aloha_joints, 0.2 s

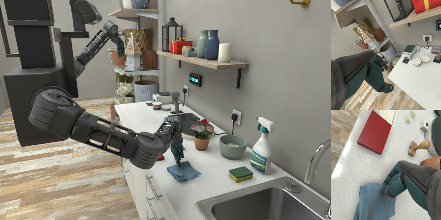R joints 62 21 -79 80 53 -78 -15, 559 -88 927, 1 -57 -82, 36 77 -53, 0, tips 13 35 123, 17 52 125, 6 44 66, -10 42 58. L joints 83 80 -37 86 44 -109 42, 438 679 1411, 4 8 -100, -48 -87 -9, 52, tips 15 -13 124, 21 -80 126, 4 -80 126, -13 -81 121. Torso joints 457. Base. Camera 134 -1006 1571, 34 88 -33, 93 -36 0
[1.444, 1.391, -0.639, 1.504, 0.773, -1.909, 0.730, 0.54, 0.015, -0.013, 0.124, 0.021, -0.080, 0.126, 0.004, -0.080, 0.126, -0.013, -0.081, 0.121, 1.076, 0.371, -1.377, 1.389, 0.928, -1.364, -0.265, 0.00, 0.013, 0.035, 0.123, 0.017, 0.052, 0.125, 0.006, 0.044, 0.066, -0.010, 0.042, 0.058, 0.457, 0.000, 0.000, 0.000]

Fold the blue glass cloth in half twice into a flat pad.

[1.445, 1.391, -0.639, 1.504, 0.772, -1.909, 0.728, 0.54, 0.015, -0.013, 0.124, 0.021, -0.080, 0.126, 0.004, -0.081, 0.125, -0.013, -0.081, 0.121, 1.080, 0.359, -1.376, 1.385, 0.928, -1.371, -0.259, 0.30, 0.016, 0.015, 0.124, 0.016, 0.075, 0.125, 0.006, 0.043, 0.074, -0.010, 0.041, 0.065, 0.457, 0.000, 0.000, 0.000]
